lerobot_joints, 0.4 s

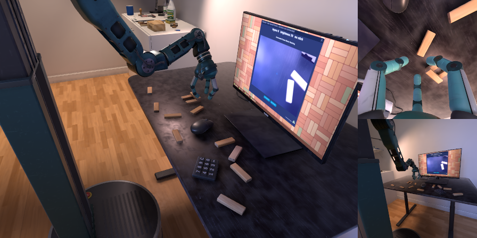R joints -17 27 81 -41 -102 -103, 531 63 816, 1 0 -100, -33 94 0, 47, tips 0 -31 152, 27 16 152, -28 16 152. Torso joints 655. Base. Camera 82 -748 1282, 31 78 -55, 93 -37 0
{"j1.pos": -17.0, "j2.pos": 26.7, "j3.pos": 81.0, "j4.pos": -41.0, "j5.pos": -101.5, "j6.pos": -103.1, "grip.pos": 32, "thumb_x.pos": 0.0, "thumb_y.pos": -31.5, "thumb_z.pos": 152.4, "index_x.pos": 27.2, "index_y.pos": 15.7, "index_z.pos": 152.2, "middle_x.pos": -27.9, "middle_y.pos": 16.1, "middle_z.pos": 152.4, "t1.pos": 654.9, "forward.pos": 0.0, "left.pos": 0.0, "turn_left.pos": 0.0}

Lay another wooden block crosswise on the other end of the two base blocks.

{"j1.pos": -5.0, "j2.pos": 24.6, "j3.pos": 84.7, "j4.pos": -41.7, "j5.pos": -103.3, "j6.pos": -103.8, "grip.pos": 32, "thumb_x.pos": 0.0, "thumb_y.pos": -31.7, "thumb_z.pos": 152.1, "index_x.pos": 26.8, "index_y.pos": 16.1, "index_z.pos": 152.2, "middle_x.pos": -27.8, "middle_y.pos": 15.9, "middle_z.pos": 152.5, "t1.pos": 654.9, "forward.pos": 0.0, "left.pos": 0.0, "turn_left.pos": 0.0}
